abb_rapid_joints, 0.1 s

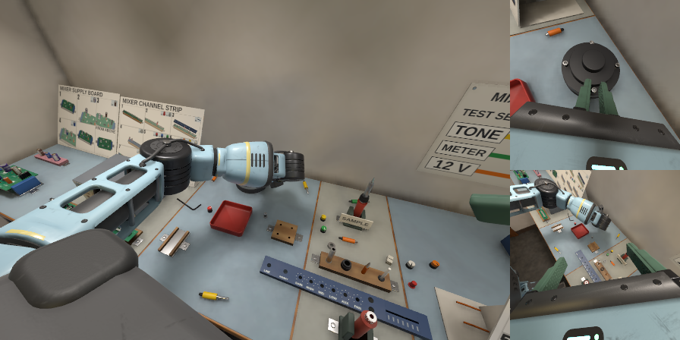R joints 109 37 -36 127 -86 88 11, 383 -76 446, 40 69 -61, 92 -29 27, 110. L joints 102 26 -98 72 41 -93 -68, 654 302 69, 36 63 -69, 87 -50 -1, 16. Torso joints 450. Base. Head 30 38. Camera 163 43 537, 68 39 -62, 50 -87 0
T_ROB_R: MoveAbsJ [108.5,36.9,-35.6,126.9,-86.3,88.1,10.9], vmax, fine, tool0;
T_ROB_R: g_MoveTo 110.0;
T_ROB_L: MoveAbsJ [101.5,25.6,-97.6,71.8,41.4,-92.9,-68.2], vmax, fine, tool0;
T_ROB_L: g_MoveTo 15.5;
Set_torso [450.1];
Set_base [0.0,0.0,0.0];
Set_head [30.1,38.0];

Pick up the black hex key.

T_ROB_L: MoveAbsJ [102.6,26.1,-97.0,73.2,42.0,-94.3,-68.6], vmax, fine, tool0;
T_ROB_L: g_MoveTo 25.5;
Set_base [0.0,0.1,0.0];
Set_head [29.9,38.0];
